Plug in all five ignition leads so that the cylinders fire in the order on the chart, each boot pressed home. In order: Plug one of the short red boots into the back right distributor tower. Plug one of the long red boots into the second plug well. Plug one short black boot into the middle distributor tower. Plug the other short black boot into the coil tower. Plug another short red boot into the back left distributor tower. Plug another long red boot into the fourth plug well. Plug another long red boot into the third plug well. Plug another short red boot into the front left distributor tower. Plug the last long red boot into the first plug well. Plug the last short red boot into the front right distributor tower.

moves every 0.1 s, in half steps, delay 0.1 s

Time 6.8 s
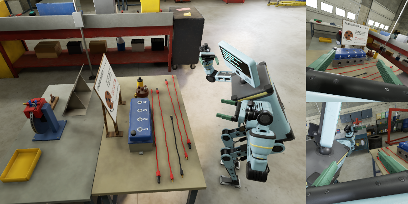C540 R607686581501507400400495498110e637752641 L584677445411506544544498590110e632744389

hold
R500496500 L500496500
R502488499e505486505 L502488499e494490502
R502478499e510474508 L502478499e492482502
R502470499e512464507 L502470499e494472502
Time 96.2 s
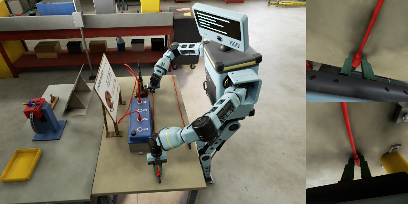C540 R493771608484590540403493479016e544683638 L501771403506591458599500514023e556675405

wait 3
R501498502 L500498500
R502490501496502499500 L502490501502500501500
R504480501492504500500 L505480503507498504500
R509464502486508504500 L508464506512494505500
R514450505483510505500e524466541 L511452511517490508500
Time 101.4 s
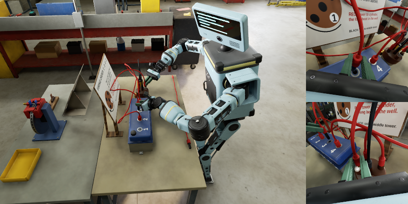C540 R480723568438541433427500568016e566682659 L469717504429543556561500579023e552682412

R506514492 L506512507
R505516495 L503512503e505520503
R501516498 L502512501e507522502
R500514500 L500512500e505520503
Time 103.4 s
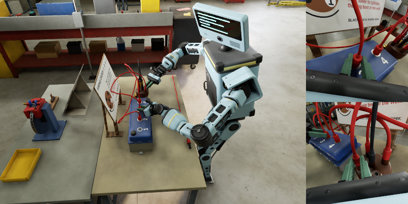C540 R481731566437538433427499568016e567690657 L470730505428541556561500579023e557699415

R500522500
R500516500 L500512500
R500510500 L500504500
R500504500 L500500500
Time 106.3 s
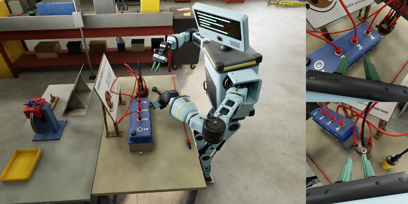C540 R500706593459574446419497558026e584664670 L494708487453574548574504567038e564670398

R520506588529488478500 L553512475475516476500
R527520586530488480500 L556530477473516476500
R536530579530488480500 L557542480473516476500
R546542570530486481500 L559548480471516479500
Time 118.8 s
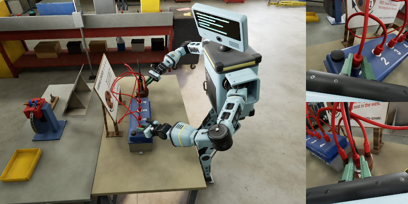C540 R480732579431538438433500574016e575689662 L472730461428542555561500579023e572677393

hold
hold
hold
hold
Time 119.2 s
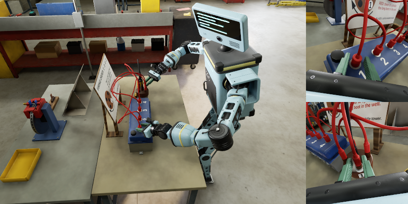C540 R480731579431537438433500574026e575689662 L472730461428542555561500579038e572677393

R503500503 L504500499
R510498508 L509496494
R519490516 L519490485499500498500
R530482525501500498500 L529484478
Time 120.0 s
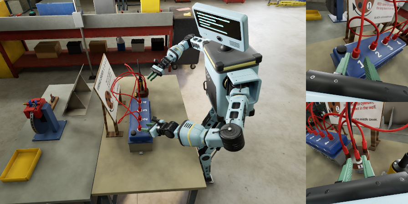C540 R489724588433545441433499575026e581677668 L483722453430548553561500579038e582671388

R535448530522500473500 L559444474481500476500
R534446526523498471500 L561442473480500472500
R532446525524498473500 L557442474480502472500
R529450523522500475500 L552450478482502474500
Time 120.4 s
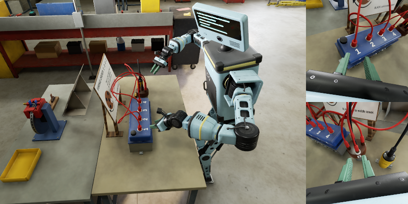C540 R497712595444566450433500574026e587666671 L496710447441567545560500580038e593664383

R522462519517500479500 L541462483486500479500
R514474513511500487500 L528472488490500486500
R508484508508500492500 L515484494494500491500
L506494498
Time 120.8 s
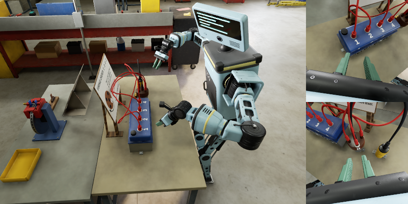C540 R501705599453578458433500574026e587663671 L504702444450578538561500579038e597661382

hold
L500500500
hold
hold
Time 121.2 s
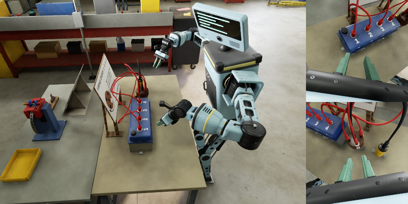C540 R502704599454579459433500574026e587663671 L505702444451579538561500579038e597661382

hold
hold
hold
hold
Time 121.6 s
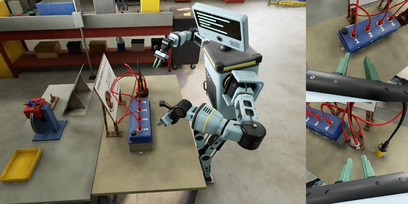C540 R501704599454579459433500574026e587663671 L505702444451579538561500580038e597661382

done
